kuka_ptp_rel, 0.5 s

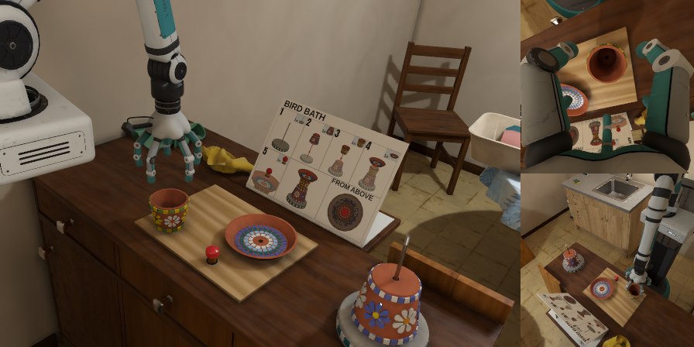R joints -19 42 122 0 16 -5, 451 138 993, 0 0 -100, 91 42 0, 132, tips 0 -74 147, 70 -23 147, 44 60 147, -44 59 147, -70 -23 146. Torso joints 920. Base. Camera -113 -769 1591, 61 62 -50, 74 -66 8

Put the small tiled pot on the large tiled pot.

PTP_REL {A1 0.01, A2 8.17, A3 -3.65, A4 0.01, A5 -4.54, A6 -0.02}
GRIP(132.1)
